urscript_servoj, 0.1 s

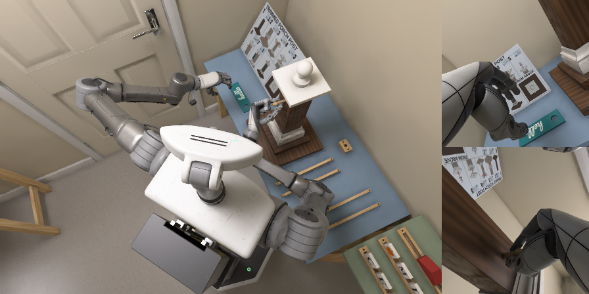R joints 31 13 -77 108 -72 -86 -21, 508 17 1025, 76 -56 33, 59 81 -1, 1, tips 17 38 134, 17 63 136, 7 49 68, -11 46 60. L joints 19 80 -57 116 -17 -9 84, 542 301 859, 31 -21 -93, -76 53 -37, 54, tips 13 -16 134, 25 -86 135, 6 -86 135, -11 -86 131. Torso joints 718. Base. Camera -39 -141 1997, 27 25 -93, 51 -86 -8
servoj([0.5470, 0.2229, -1.3353, 1.8911, -1.2555, -1.5008, -0.3592]) # right
rq_move(253) # right
set_thumb([0.017, 0.038, 0.134]) # right
set_index([0.017, 0.063, 0.136]) # right
set_middle([0.007, 0.049, 0.068]) # right
set_ring([-0.011, 0.046, 0.060]) # right
servoj([0.3296, 1.3986, -1.0029, 2.0325, -0.2889, -0.1652, 1.4575]) # left
rq_move(123) # left
set_thumb([0.013, -0.016, 0.134]) # left
set_index([0.025, -0.086, 0.135]) # left
set_middle([0.006, -0.086, 0.135]) # left
set_ring([-0.011, -0.086, 0.131]) # left
set_torso([0.718])
set_base([0.000, 0.000, 0.0000])

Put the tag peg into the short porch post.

servoj([0.5479, 0.2250, -1.3326, 1.8900, -1.2534, -1.4983, -0.3564]) # right
rq_move(255) # right
set_thumb([0.019, 0.043, 0.133]) # right
set_index([0.017, 0.057, 0.134]) # right
set_middle([0.007, 0.049, 0.070]) # right
set_ring([-0.011, 0.046, 0.062]) # right
set_middle([0.006, -0.085, 0.135]) # left
set_base([0.000, 0.000, 0.0001])
